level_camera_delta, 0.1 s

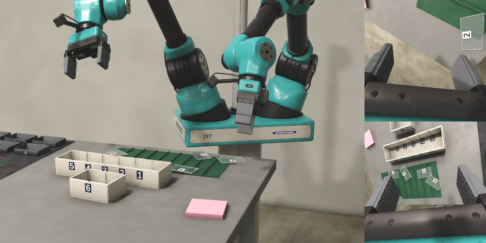R -254 203 1440, 1 77 -64, -89 30 34, 94. L 155 333 1336, -19 88 -43, 15 46 87, 94. Camera 445, 0 24 97, 100 0 0

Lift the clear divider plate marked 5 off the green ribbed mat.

R500500500 L474510491508473512500
